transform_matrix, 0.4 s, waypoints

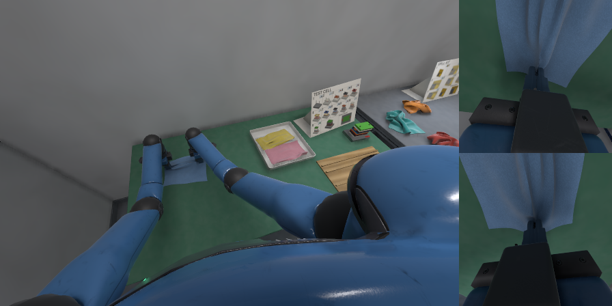R 618 -4 850, 1 0 -100, 100 0 1, 2. L 634 183 846, 1 0 -100, -100 0 -1, 4. Base. Head -17 54. Camera 100 -22 1613, 55 -17 -81, -30 -95 0
right matrix: 0.004 1.000 0.008 0.618 1.000 -0.004 0.000 -0.004 0.000 0.008 -1.000 0.850; gripper: 0.002
left matrix: -0.005 -1.000 0.010 0.634 -1.000 0.005 0.001 0.183 -0.001 -0.010 -1.000 0.846; gripper: 0.004
base: 0.000 0.000 0.000
head: -0.302 0.950

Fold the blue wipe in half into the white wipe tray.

right matrix: -0.005 0.993 0.115 0.609 1.000 0.005 0.003 -0.009 0.002 0.115 -0.993 0.891; gripper: 0.000
left matrix: -0.004 -0.996 0.094 0.620 -1.000 0.004 -0.002 0.179 0.001 -0.094 -0.996 0.884; gripper: 0.006
head: -0.303 0.951
